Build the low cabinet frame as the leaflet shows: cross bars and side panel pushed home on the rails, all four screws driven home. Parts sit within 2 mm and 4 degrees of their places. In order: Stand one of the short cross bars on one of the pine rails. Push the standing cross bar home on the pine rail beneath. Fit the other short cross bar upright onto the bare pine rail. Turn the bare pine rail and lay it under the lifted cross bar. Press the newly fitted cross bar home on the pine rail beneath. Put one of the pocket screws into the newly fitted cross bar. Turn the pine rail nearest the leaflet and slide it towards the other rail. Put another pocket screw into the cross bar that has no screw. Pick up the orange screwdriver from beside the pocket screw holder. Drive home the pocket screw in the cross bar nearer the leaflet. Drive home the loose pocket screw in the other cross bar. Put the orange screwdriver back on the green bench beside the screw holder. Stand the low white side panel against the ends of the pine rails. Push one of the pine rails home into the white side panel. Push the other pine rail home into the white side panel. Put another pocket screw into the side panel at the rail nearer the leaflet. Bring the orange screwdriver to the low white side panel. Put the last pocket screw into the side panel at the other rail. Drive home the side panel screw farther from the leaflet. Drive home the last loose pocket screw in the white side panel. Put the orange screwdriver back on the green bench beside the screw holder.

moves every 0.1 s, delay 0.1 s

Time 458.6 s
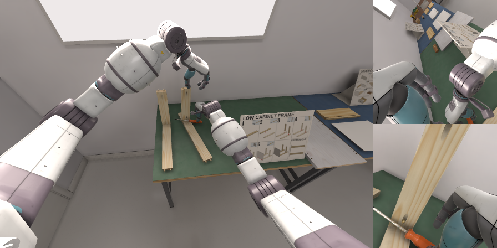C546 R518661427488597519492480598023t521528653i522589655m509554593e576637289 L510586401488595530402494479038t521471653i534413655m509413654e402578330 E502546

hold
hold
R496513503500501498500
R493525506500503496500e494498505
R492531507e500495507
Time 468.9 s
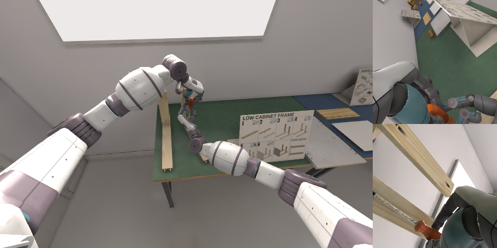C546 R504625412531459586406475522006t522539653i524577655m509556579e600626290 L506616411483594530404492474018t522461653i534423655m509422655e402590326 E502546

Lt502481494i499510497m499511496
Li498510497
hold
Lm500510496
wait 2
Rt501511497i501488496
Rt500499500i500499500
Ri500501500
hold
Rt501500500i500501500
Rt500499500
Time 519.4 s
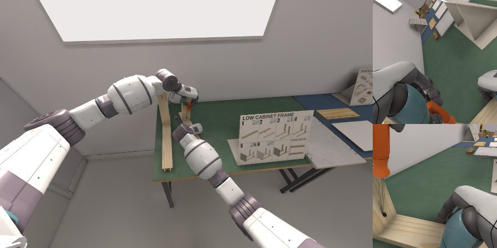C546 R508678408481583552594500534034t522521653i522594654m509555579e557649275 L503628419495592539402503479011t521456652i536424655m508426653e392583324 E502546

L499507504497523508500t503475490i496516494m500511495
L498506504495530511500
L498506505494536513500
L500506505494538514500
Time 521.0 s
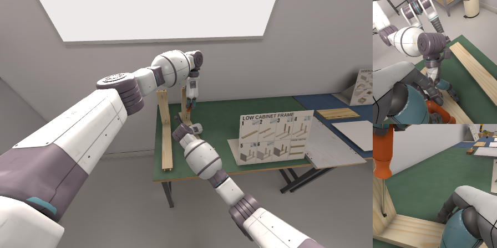C546 R508677407481583552594500534034t522521653i522594654m509555579e557649275 L504628420496597525488475596010t520455651i536424655m508425654e447561343 E502546

L499505502501496499500t505477492i495515495m500512495
L498504501502488497500t504478492
L496502501502483495500
L496501501502483494500t503479492i496515495
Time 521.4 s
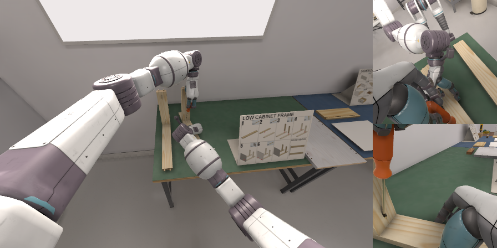C546 R508677407480583552594501534034t522520653i522594654m509555579e557648275 L504628420495597526478474594010t521455651i536424655m508425654e444561343 E502546

L498501501501487495500t502489497i498508498m500506498
L499501500t500499500i500501500m500501500
L500501500500498499500t500501500i500499500m500499500
hold
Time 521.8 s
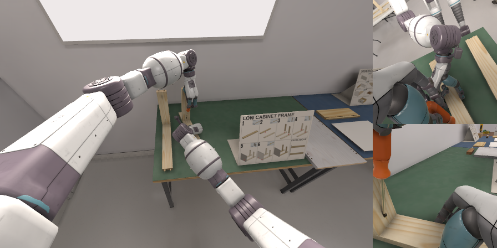C546 R508677407480583552594501534034t522520653i522594654m509555579e557649275 L503628420497596527463474589012t521456652i537423655m508425654e436563342 E502546

R500501500 Lt500501499i499499499m500499499
Rt502529494i504471494 Lm500499500
Lt499504500i499497499m500495500
Li499497499
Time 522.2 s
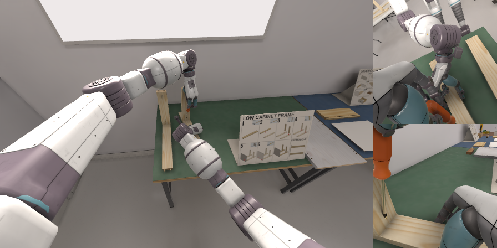C546 R508677407481583552594501534034t521520653i522594654m509555579e557648275 L504628420497596527463474589015t521458651i537420655m508424653e436563342 E502546

Li499497500m501495500
Lt500501500m501497500
L500501499501499501500
L501501498502499504500
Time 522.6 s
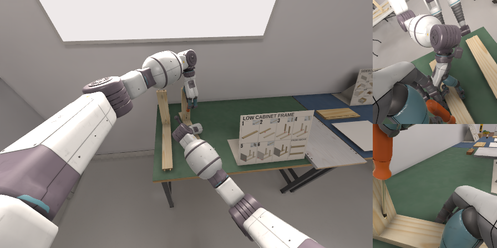C546 R508677407481583552594500534034t521520653i522594655m509555579e557648275 L504628420497596527463474589023t520461652i536416655m508418654e436563342 E502546

L501501497503499505500t500501500i500501500m500502500
L502500496503499506500t501503501i499502500
L501501497502499505500m500501501
Lt501503502
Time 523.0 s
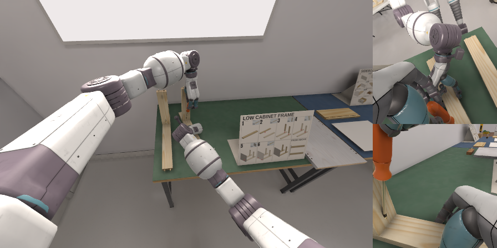C546 R508677407481583552594500534034t521520653i522594655m509555579e557648275 L504627419489595531464468587023t521462652i535418655m509419654e435563342 E502546

Lt500502501i499501500
Lt500502501
Lt500498500i499504500m500504500
Lt500495500i500506500m500505500
Li500506500m500505500
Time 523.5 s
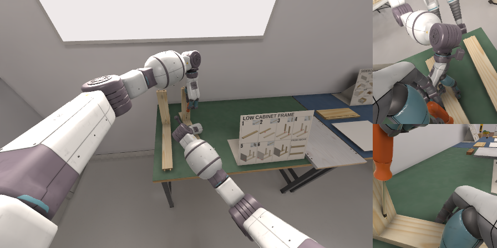C546 R508677407481583552594500534034t521520653i522594655m509555579e557648275 L504628419488594531464467587025t521465653i534419655m509419655e435562342 E502546

Lt500495500i500506500m500505500
Lt500499499i499502499m500501499
Lt501489497i499505498m500504498
Lt502479493i498509496m500508496
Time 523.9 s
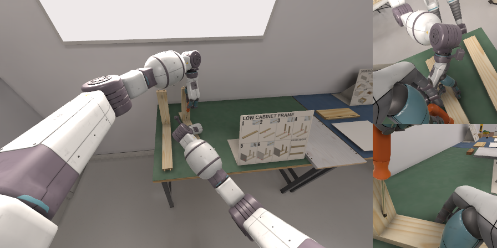C546 R508677407481583552594500534034t522520653i522594655m509555579e557648275 L504628419488594531464467587018t521462654i534424655m509424655e435562342 E502546

L500500500t503473491i498513496m500511495
Lt503475491
Li498513496m499512495
hold
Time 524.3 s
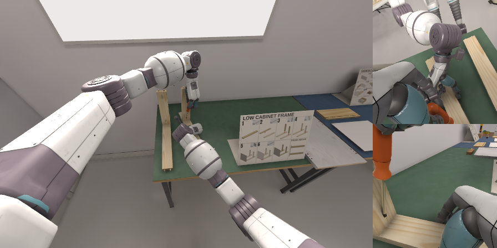C546 R508677407481583552594500534034t522520653i522594655m509555579e557649275 L504628418488594531464467587015t521459653i534425655m509424654e435562342 E502546

hold
L500502501500503501500
L500504501499509503500
L500505501498521507500
L500505501497532511500
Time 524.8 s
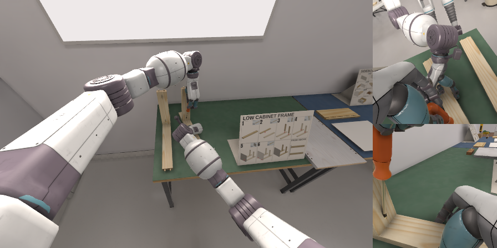C546 R508677407481583552594500534034t522521653i522594655m509555579e558649275 L504628419489594531472467590014t522459653i534424655m509424654e437562343 E502546

L500505502496538513500
L500505502495540514500
L499505502495540515500t496477492i497516495m500507497
L499504502495540515500
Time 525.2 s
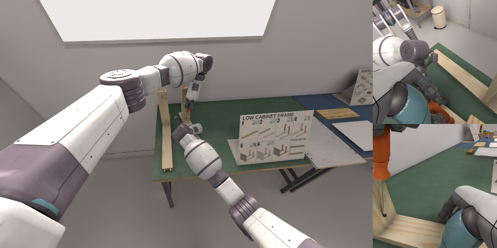C546 R508677407481583552594500534034t522520653i522594655m509555579e557648275 L504628419489594531526472593012t527458653i534422655m508430652e449558344 E502546

L500504501496540514500i497517494m500502499e514484501
L500503502496540514500t493478492i497519494e507480501
L499503501496540514500t490480492i497519493
L500503501495540514500
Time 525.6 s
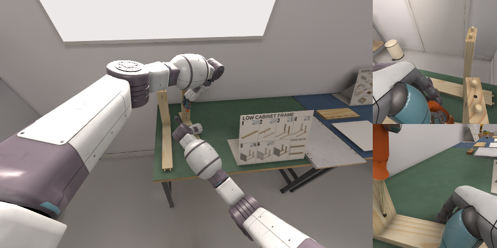C546 R508678407481583552594500534034t522521653i522594655m509555579e557648275 L504629419489594531574487566009t530456652i534421656m508432651e455552344 E502546

L499503501495541514500
L499503501495541514500t488481493m501500501
L499503500496540514500
L499503500496540513500
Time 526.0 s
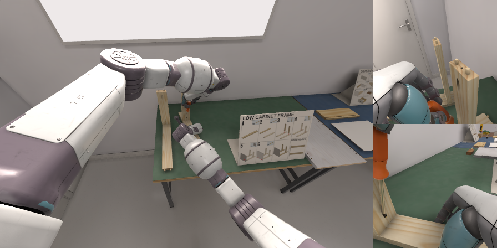C546 R508677407481583552594500534034t522520653i522594655m509555579e557649275 L504629419488594531598507517009t529456652i534421655m508431651e453545344 E502546

L499503501495540513500t486481492e478482500
L499503501495541513500
L499503501495541513500
L499503500495541513500t485481492e468486498
